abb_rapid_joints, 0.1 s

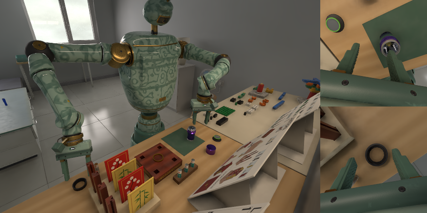R joints 37 102 -77 109 -135 30 56, 329 -578 50, 37 -16 -91, -43 -90 -2, 67. L joints 90 9 -97 87 -127 97 12, 459 -14 114, -1 -1 -100, -61 -79 1, 52. Torso joints 317. Base. Camera 824 -609 533, -67 59 -45, 66 76 1
T_ROB_R: MoveAbsJ [37.4,102.3,-76.7,109.4,-134.7,30.3,55.8], vmax, fine, tool0;
T_ROB_R: g_MoveTo 66.6;
T_ROB_L: MoveAbsJ [89.8,9.0,-97.0,87.1,-126.8,97.4,12.1], vmax, fine, tool0;
T_ROB_L: g_MoveTo 51.8;
Set_torso [317.4];
Set_base [0.0,0.0,0.0];

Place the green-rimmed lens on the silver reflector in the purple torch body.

T_ROB_R: MoveAbsJ [37.4,102.3,-76.6,109.4,-134.6,30.3,55.7], vmax, fine, tool0;
T_ROB_L: MoveAbsJ [88.5,12.8,-96.9,83.4,-126.5,96.2,12.6], vmax, fine, tool0;
